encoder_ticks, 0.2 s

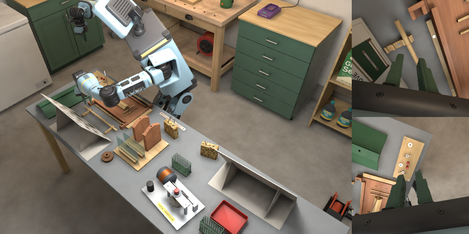R joints 145 72 -101 115 -74 103 76, 408 -374 317, 0 0 -100, -54 -84 0, 19. L joints 105 12 -91 84 -98 87 -31, 507 13 102, -1 1 -100, -97 22 1, 25. Torso joints 431. Base. Camera 489 1596 1440, -25 -65 -72, -93 38 -3
3693,2865,904,3352,1210,3220,2914,19,3246,2188,1012,3001,933,3034,1695,25,431,0,0,2048

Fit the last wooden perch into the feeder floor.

3693,2865,904,3352,1211,3220,2914,19,3230,2167,1010,2955,916,3019,1770,25,431,0,0,2048
